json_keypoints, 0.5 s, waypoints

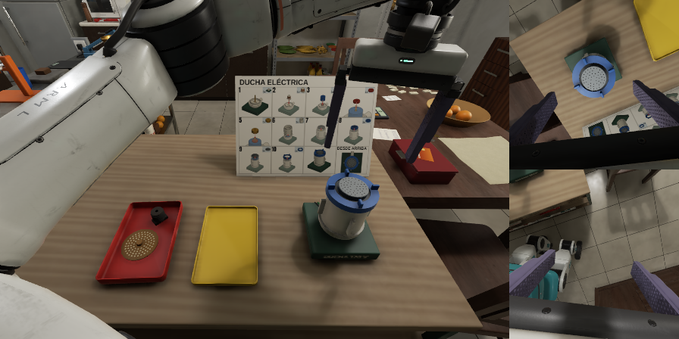R 301 -322 404, 0 0 -100, 0 -100 0, 128. L 545 12 265, 0 0 -100, -15 99 0, 128. Base. Head 27 41. Camera 145 38 509, 67 34 -66, 45 -89 0
{"right": {"points": [301.0, -321.7, 523.5, 301.0, -247.6, 403.5, 301.0, -395.6, 403.5]}, "left": {"points": [545.7, 12.4, 384.6, 534.0, 85.5, 264.7, 556.6, -60.6, 264.5]}, "base": [0.0, 0.0, 0.000], "head": [0.470, 0.714]}

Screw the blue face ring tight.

{"done": true}
